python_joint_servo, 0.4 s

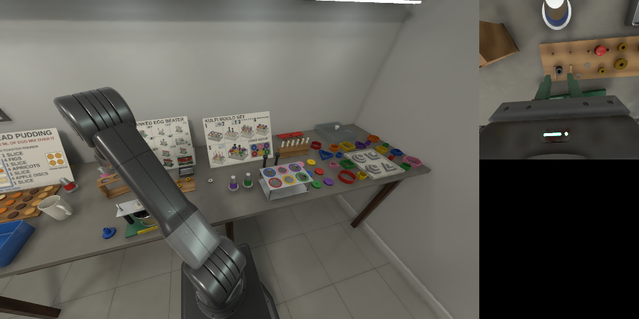R joints -37 48 76 0 56 37, 545 288 73, 0 0 -100, 0 -100 0, 32. Torso joints 474. Base. Camera -86 -21 685, 74 -20 -65, -27 -96 0
arm.servo_j([-0.651, 0.840, 1.319, 0.002, 0.979, 0.650])
arm.gripper.move(0.032)
torso.move(0.474)
base.move(0.000, 0.000, 0.000)

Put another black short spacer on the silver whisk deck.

arm.servo_j([-0.652, 0.874, 1.328, 0.002, 0.937, 0.651])
